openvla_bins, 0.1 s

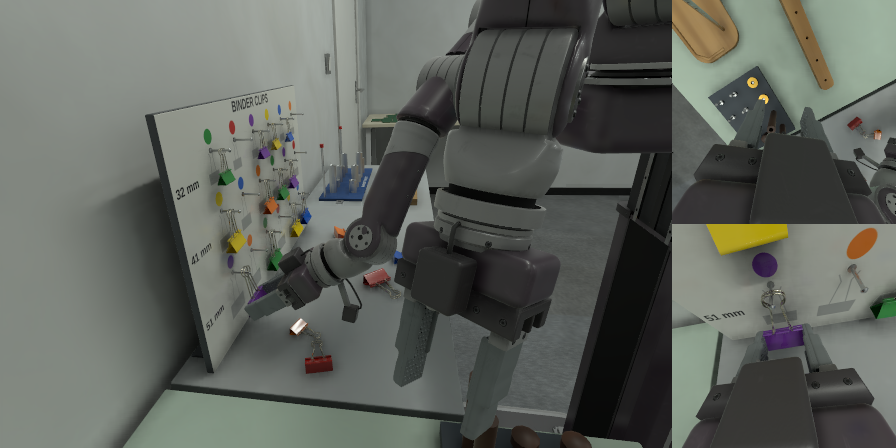R -127 130 643, -80 47 37, 18 -40 90, 50. L 82 127 289, -15 96 23, -63 -27 72, 53. Base. Camera 425, -5 -92 -39

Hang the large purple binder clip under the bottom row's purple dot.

126 130 129 128 128 128 109 128 128 128 128 128 128 143 128 128 128
